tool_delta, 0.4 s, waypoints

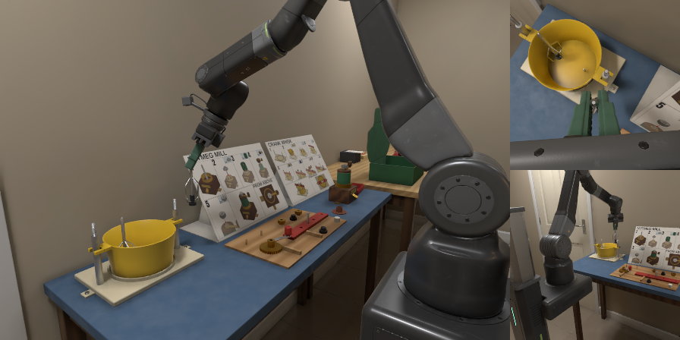R -175 162 828, -50 87 1, 3 0 100, 7. Base. Camera 434, 0 21 98, 100 0 0

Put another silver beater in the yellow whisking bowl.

R556467563497501504493 B500500500
